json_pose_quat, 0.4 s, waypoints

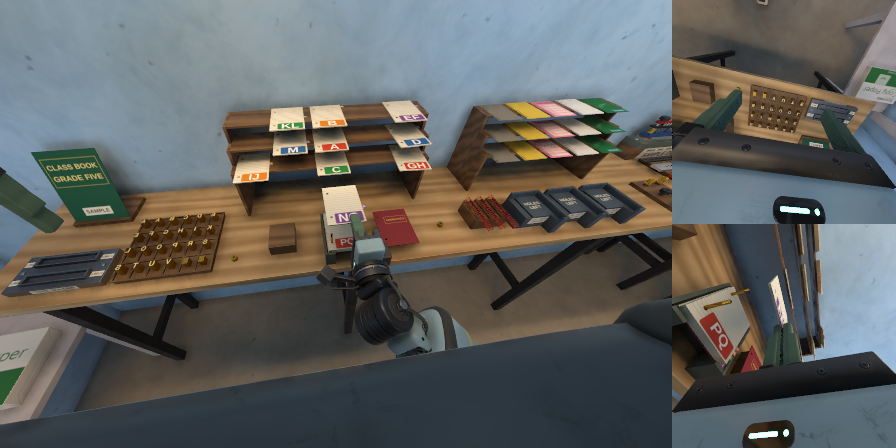R 476 -99 1004, 100 2 -1, 1 1 100, 1. L 383 369 1172, 0 0 -100, 0 100 0, 110. Base. Head -8 49. Camera 157 -11 1373, 65 -9 -76, -14 -99 0
{"right": {"position": [0.476, -0.099, 1.004], "rotation": [0.495, 0.496, 0.508, 0.501], "gripper": 0.001}, "left": {"position": [0.383, 0.369, 1.172], "rotation": [0.001, -0.001, 1.000, 0.001], "gripper": 0.110}, "base": [0.000, 0.000, 0.000], "head": [-0.141, 0.857]}

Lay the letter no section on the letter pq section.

{"right": {"position": [0.472, -0.098, 0.960], "rotation": [0.494, 0.497, 0.509, 0.500], "gripper": 0.000}, "left": {"position": [0.383, 0.368, 1.172]}}
